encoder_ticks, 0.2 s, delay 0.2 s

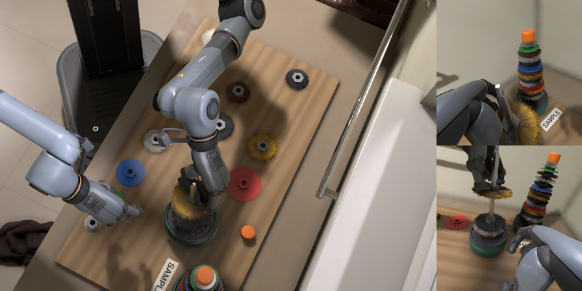R joints 42 41 -41 89 71 -59 16, 630 -80 131, -25 32 -92, 86 51 -5, 29, tips 17 15 108, 27 77 109, 6 44 75, -13 40 66. L joints 41 23 -35 92 16 -81 83, 689 70 209, 15 -38 -91, -87 -48 6, 13, tips 18 -24 108, 25 -63 109, 6 -44 66, -13 -42 58. Torso joints 664. Base. Camera 1055 -70 1463, -35 16 -92, 28 96 7
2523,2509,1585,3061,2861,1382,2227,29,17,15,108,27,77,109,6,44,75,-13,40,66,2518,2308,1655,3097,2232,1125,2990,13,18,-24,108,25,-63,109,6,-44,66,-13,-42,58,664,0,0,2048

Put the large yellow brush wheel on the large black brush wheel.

2524,2508,1584,3059,2861,1381,2228,29,17,15,108,27,78,109,6,44,74,-13,41,66,2463,2297,1614,3030,2185,1238,3013,0,18,-29,106,24,-57,106,6,-44,65,-13,-42,57,664,0,0,2048
